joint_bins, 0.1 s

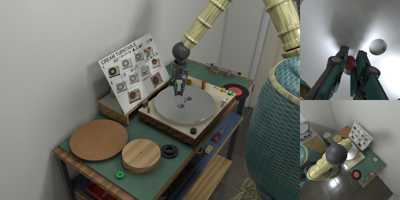R joints 143 15 22 120 -45 -36 108, 624 -127 184, 0 0 -100, -86 -51 0, 16. Torso joints 718. Base. Camera -1 925 1042, 49 -63 -60, -80 -61 -1

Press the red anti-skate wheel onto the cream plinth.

131 136 121 129 125 127 122 0 127 128 128 128
